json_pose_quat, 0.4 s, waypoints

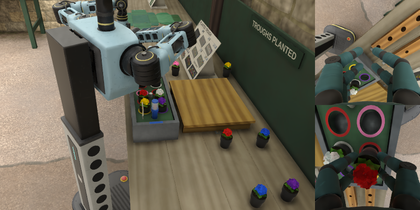R 294 143 160, 12 -6 -99, -87 48 -14, 35, tips 19 -25 131, 19 26 131, -19 26 131, -19 -26 131. L 334 379 250, 0 0 -100, 93 37 0, 16, tips 18 16 131, 19 -16 131, -19 -16 131, -19 16 131. Base. Camera -383 -895 862, 49 64 -59, 80 -59 2
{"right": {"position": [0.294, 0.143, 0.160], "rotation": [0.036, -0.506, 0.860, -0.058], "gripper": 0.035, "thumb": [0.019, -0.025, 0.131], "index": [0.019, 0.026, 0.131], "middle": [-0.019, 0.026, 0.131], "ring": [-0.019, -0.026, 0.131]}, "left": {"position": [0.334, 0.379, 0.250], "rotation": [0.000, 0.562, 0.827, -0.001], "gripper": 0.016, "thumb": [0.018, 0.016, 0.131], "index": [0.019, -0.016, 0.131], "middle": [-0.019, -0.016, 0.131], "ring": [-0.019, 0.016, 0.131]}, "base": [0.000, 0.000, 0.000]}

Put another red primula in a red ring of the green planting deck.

{"right": {"position": [0.295, 0.142, 0.124], "rotation": [0.032, -0.507, 0.860, -0.048], "gripper": 0.020, "thumb": [0.019, -0.017, 0.128], "index": [0.019, 0.013, 0.128], "middle": [-0.019, 0.014, 0.127], "ring": [-0.019, -0.013, 0.128]}, "left": {"position": [0.334, 0.378, 0.250], "index": [0.019, -0.016, 0.132], "ring": [-0.019, 0.017, 0.131]}}
